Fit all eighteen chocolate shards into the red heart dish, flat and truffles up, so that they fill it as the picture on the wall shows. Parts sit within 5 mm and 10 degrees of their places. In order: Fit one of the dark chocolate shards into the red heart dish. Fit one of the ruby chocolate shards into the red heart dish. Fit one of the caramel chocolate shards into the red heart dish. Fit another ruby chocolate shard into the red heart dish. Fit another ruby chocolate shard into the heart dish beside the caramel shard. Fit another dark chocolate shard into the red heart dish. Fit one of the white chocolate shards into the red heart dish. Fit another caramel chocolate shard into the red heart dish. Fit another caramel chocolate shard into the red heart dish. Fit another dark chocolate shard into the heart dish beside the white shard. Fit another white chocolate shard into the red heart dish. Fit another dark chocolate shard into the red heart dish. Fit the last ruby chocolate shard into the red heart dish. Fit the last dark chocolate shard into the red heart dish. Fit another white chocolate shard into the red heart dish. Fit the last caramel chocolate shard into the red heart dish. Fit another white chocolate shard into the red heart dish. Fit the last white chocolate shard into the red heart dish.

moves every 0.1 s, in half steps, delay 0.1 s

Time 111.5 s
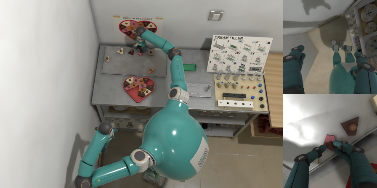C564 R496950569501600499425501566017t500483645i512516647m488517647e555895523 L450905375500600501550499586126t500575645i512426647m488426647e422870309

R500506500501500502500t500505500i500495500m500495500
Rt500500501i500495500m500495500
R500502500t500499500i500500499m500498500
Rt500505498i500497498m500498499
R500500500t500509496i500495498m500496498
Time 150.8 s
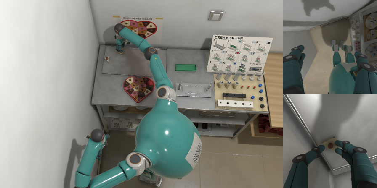C564 R458946572501600499457500410025t500478645i512521646m488521647e513892522 L440905364500600501539499592126t500575645i512426647m488426647e421870296

hold
hold
hold
hold
R493504504501500502500m500499500
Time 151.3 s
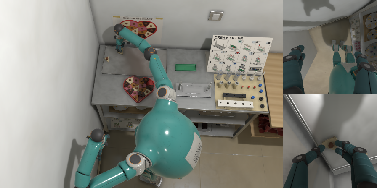C564 R458946572501600500457500410025t500478645i512521646m488521647e513892522 L440904364500600501539499592126t500575645i512426647m488426647e421870296

R485508507t500503499i500498499m500497499
R489514504t500502500i500498500m500499500
R496520499t500503499i500498500m500497499
R500520500t500506498i500496499m500495498
R500516500t500499500i500500501m500500501
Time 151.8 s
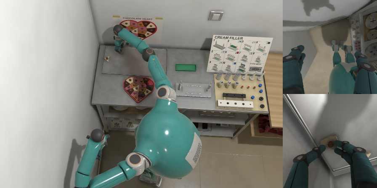C564 R456950572500600500457500410020t500481645i512519646m488518646e510893521 L440904364500600501539499592126t500575645i512426647m488426647e421870296

Rt500498501i500501501m500502501
hold
R500500500
hold
Rt500503501i500495500m500496500
Rt500504500m500495500
R500502500t500505500i500494500m500495500
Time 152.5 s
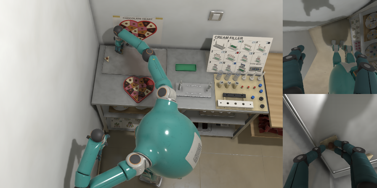C564 R456952572500600500457500410018t500482646i512517647m488517647e510894521 L440904364500600501539499592126t500575645i512426647m488426647e421870296

R500504500t500505500i500494500m500495500
R500504500t500505500i500494500m500495500
Rt500501500i500499500m500495500
R500502500t500499500m500497500
Rt500505498i500495498m500497498
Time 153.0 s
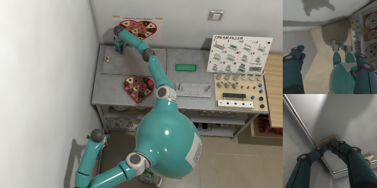C564 R456952572500600500457500410009t500485646i512512647m488511647e510895521 L440904364500600501539499592126t500575645i512426647m488426647e421870296

Rt500509496i500492497m500496497
R500494500t500509497m500496498
R500486500500502500500
R503474495500508500500
R508466487500518500500
R521462474500538500500t500507497m500495498
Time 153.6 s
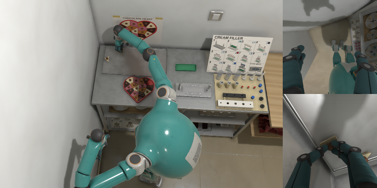C564 R456947571500600500451500413007t500487645i512511647m488511646e513893522 L440904364500600501539499592126t500575645i512426647m488426647e421870296

R532464461501556502500
R541470449501574502500
R546480441498586501500t500509497i500492497m500494498e585466511
R548490439498592501500t500509496i500491497
R549496436499594503500
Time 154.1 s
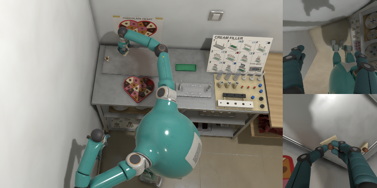C564 R468941557500600501406501465006t500487645i512511647m488510646e535886525 L440905364500600501539499592126t500575645i512426647m488426647e421871296

R549496436499596503500
R549500436499596503500t500509496i500491496
R549500436499594503500
R549500436499594503500
R549500436499594503500
